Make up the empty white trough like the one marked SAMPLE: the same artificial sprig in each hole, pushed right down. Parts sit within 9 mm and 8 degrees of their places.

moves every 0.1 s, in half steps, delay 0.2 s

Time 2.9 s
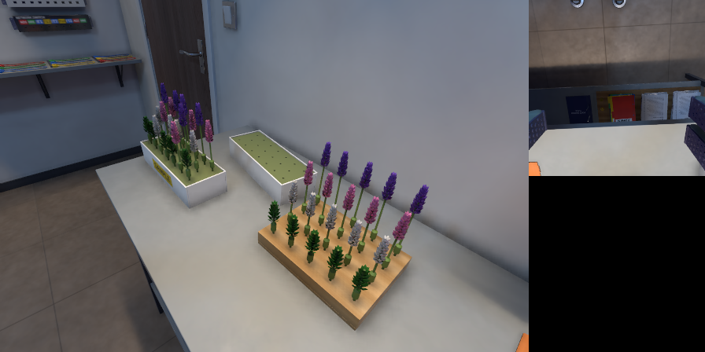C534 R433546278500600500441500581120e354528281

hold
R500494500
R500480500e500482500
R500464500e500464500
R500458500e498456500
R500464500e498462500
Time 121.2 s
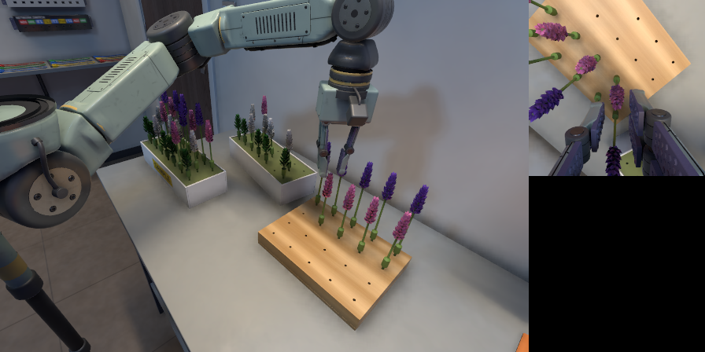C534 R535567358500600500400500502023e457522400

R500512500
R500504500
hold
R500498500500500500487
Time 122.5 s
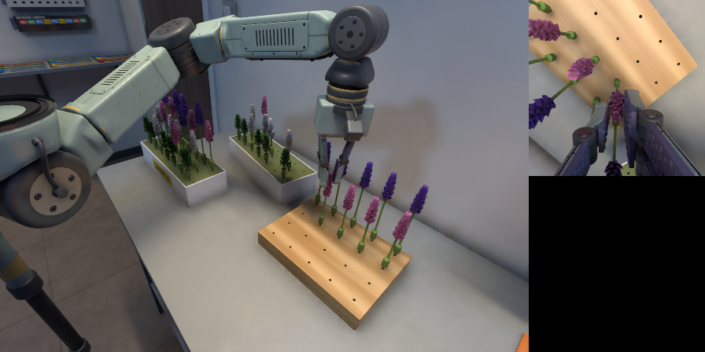C534 R535572358500600500400500502014e457525402

hold
R500488500
R500472500
R500456500
R498448500
R493442509
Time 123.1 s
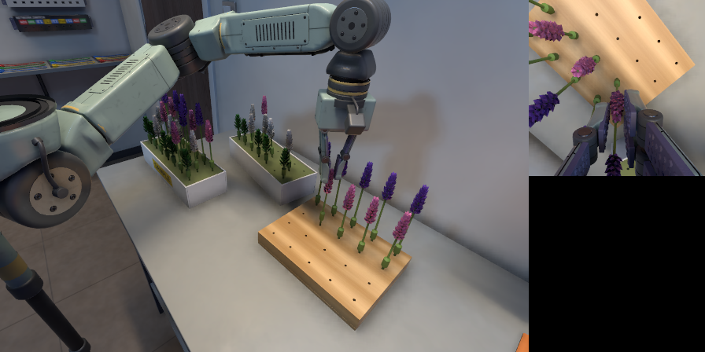C534 R535569358500600500400500502013e457524401

R487442520
R480446546
R473456568
R475466588
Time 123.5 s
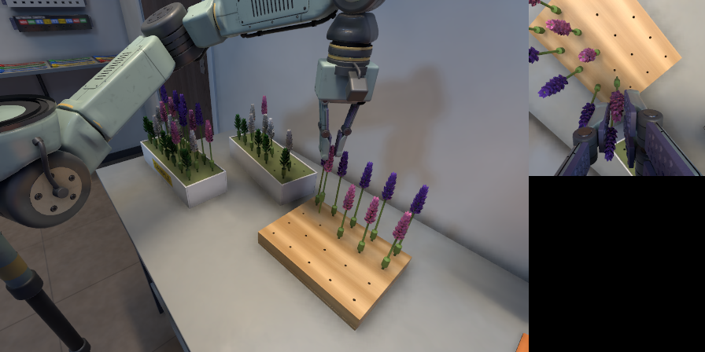C534 R533556360500600500400500502013e455519400

R481476599
R494486605
R502492607
R503498611
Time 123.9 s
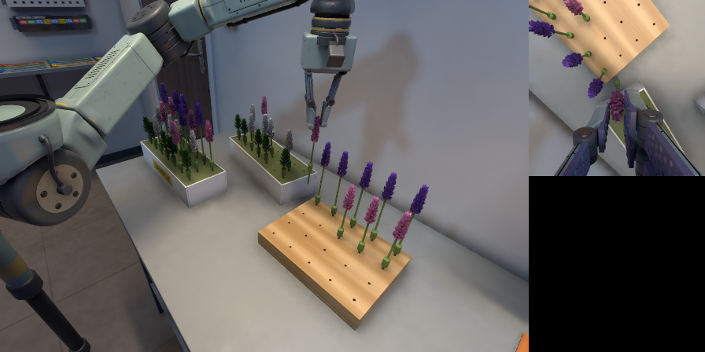C534 R528550379500600500400500502013e447518403

R497500610
R484504608
R471506600
R464506585
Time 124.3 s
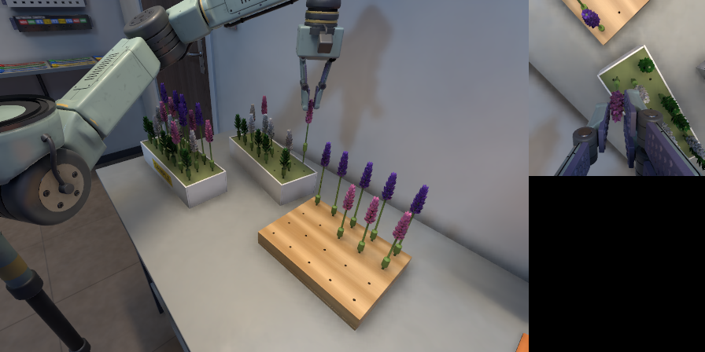C534 R528549398500600499400500502013e444521405

R465504567
R472504548
R482502527
R492500512
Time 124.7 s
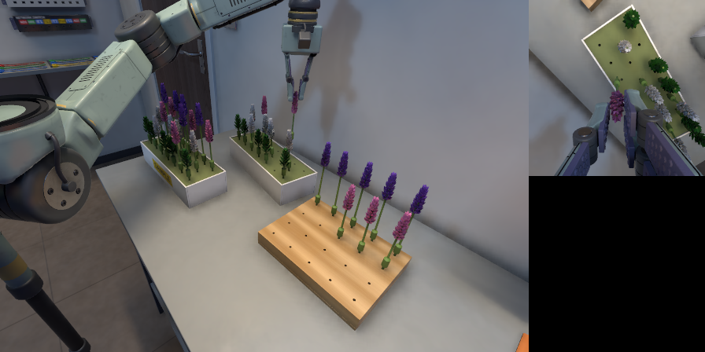C534 R521550418500600500400500502013e438523408

R498500502
hold
hold
hold
R500514498
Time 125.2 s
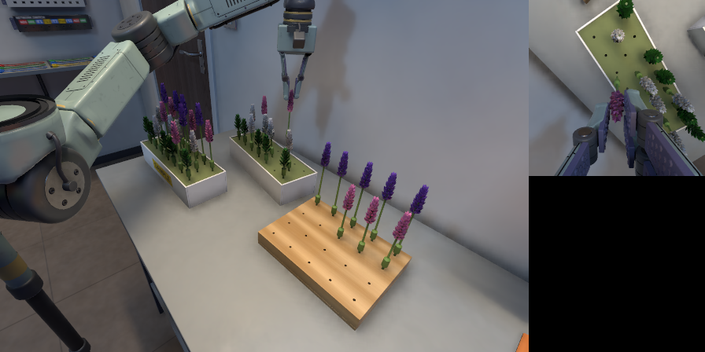C534 R519550420500600500400500502013e436523408

R501530496
R502534498
R500528500
R498522500
R498520500
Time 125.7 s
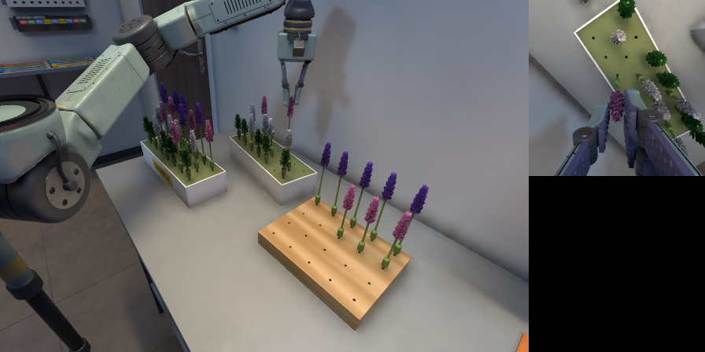C534 R519555419500600500400500502013e435525410

R500512500
hold
hold
R500514500
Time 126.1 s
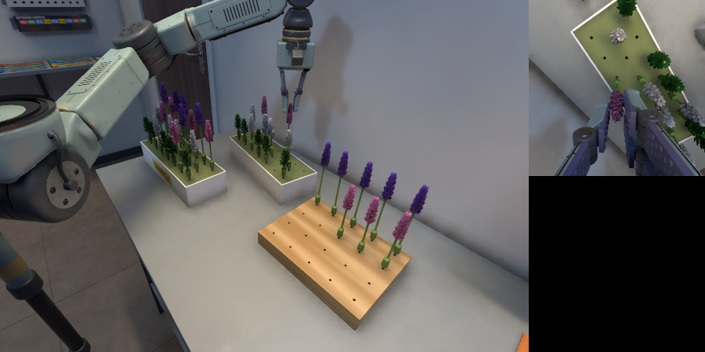C534 R519559419500600500400500502013e434527411

R500526500
R500528500
R500520500
hold
